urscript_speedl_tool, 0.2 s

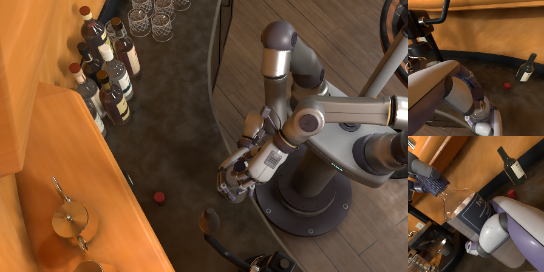R 84 1171 351, 20 18 -96, -98 0 -20, 37, tips 16 15 135, 24 70 137, 6 66 136, -14 75 133. L 81 1034 386, -46 87 19, 39 0 92, 29, tips 16 -25 137, 24 -70 139, 5 -72 138, -11 -30 88. Camera 2199, -2 90 43, 100 2 0

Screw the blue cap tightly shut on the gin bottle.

speedl(in_tool([0.000, 0.000, 0.000, 0.00, 0.00, 0.00]), a=5) # right
rq_move(202) # right
set_thumb([0.000, 0.000, 0.000]) # right
set_index([0.000, 0.000, 0.000]) # right
set_middle([0.000, 0.000, 0.000]) # right
set_ring([0.000, 0.000, 0.000]) # right
speedl(in_tool([0.000, 0.000, 0.000, -0.04, 0.00, 0.07]), a=5) # left
rq_move(197) # left
set_thumb([0.002, -0.024, -0.005]) # left
set_index([0.001, 0.007, -0.006]) # left
set_middle([0.000, 0.008, 0.000]) # left
set_ring([0.000, 0.000, 0.000]) # left
